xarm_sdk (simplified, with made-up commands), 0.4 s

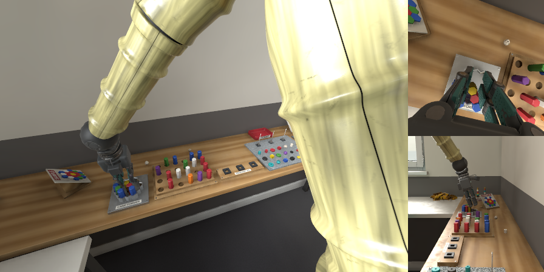R 598 195 79, 29 4 -96, 14 -99 0, 23. Camera 139 -16 512, 83 -16 -53, -19 -98 0
arm.set_servo_cartesian([597.5, 195.0, 79.4, -180.0, -17.2, 8.1])
arm.set_gripper_position(177)

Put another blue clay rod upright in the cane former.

arm.set_servo_cartesian([607.9, 178.6, 103.4, -179.9, -17.2, 8.1])
arm.set_gripper_position(200)
